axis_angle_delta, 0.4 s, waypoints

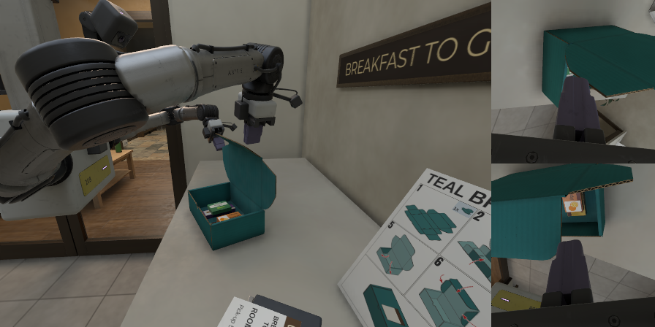R 551 -220 299, -6 26 -96, 27 -92 -27, 0. L 499 135 197, 22 -63 -74, 17 -73 67, 0. Base. Camera 428 -761 408, 18 94 -30, 98 -20 -2

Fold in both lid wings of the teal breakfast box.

right position: 4.0 -4.5 -4.0; rotation: 0.98 0.19 0.01 16.2
left position: 0.4 -1.3 0.0; rotation: 0.35 0.94 -0.04 0.1; gripper: 0.0
base: 0.0 0.0 0.0
